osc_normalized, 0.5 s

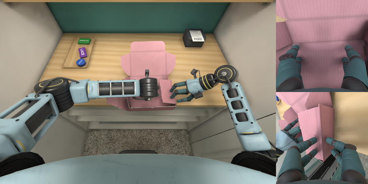R 403 -183 68, 4 65 -76, -3 -76 -65, 21, tips 18 -20 130, 19 18 129, -19 33 131, -19 -21 130. L 453 -43 24, 47 -1 -88, -3 -100 0, 112, tips 19 66 131, 19 -65 131, -19 -66 132, -19 66 131. Base. Head 0 60. Camera 117 -2 586, 51 0 -86, 0 -100 0

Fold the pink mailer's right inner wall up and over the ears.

[0.047, 0.015, 0.004, -0.034, 0.001, 0.081, 0.42, -0.001, -0.030, 0.007, 0.000, 0.032, 0.005, 0.000, 0.007, -0.001, 0.000, -0.021, 0.005, 0.005, 0.000, -0.002, 0.000, 0.000, 0.000, -1.00, 0.000, 0.000, 0.000, 0.000, 0.000, 0.000, 0.000, -0.003, -0.010, 0.000, 0.000, 0.000, 0.000, 0.000, 0.000, 0.000, 0.000]
